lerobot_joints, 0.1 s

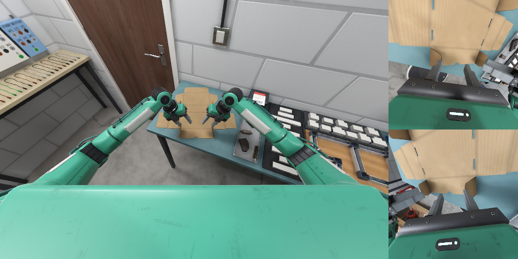R joints 40 29 -48 102 65 -87 53, 555 -80 92, 1 43 -91, -2 -90 -43, 50. L joints 41 26 -49 100 64 -88 53, 558 53 91, -1 -43 -90, 0 -90 43, 57. Torso joints 731. Base. Head 0 56. Camera 126 0 670, 56 0 -83, 0 -100 0
{"right_j1.pos": 39.8, "right_j2.pos": 29.3, "right_j3.pos": -47.6, "right_j4.pos": 102.3, "right_j5.pos": 64.8, "right_j6.pos": -87.0, "right_j7.pos": 53.0, "right_grip.pos": 46, "left_j1.pos": 41.1, "left_j2.pos": 25.8, "left_j3.pos": -48.9, "left_j4.pos": 99.9, "left_j5.pos": 64.1, "left_j6.pos": -87.5, "left_j7.pos": 52.9, "left_grip.pos": 51, "t1.pos": 731.3, "forward.pos": 0.0, "left.pos": 0.0, "turn_left.pos": 0.0, "pan.pos": -0.1, "tilt.pos": 56.0}

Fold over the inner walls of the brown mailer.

{"right_j1.pos": 43.0, "right_j2.pos": 31.6, "right_j3.pos": -47.5, "right_j4.pos": 99.5, "right_j5.pos": 65.6, "right_j6.pos": -90.7, "right_j7.pos": 50.3, "right_grip.pos": 63, "left_j1.pos": 44.5, "left_j2.pos": 27.9, "left_j3.pos": -48.8, "left_j4.pos": 96.9, "left_j5.pos": 64.9, "left_j6.pos": -91.3, "left_j7.pos": 50.2, "left_grip.pos": 63, "t1.pos": 731.3, "forward.pos": 0.0, "left.pos": 0.0, "turn_left.pos": 0.0, "pan.pos": -0.1, "tilt.pos": 56.1}
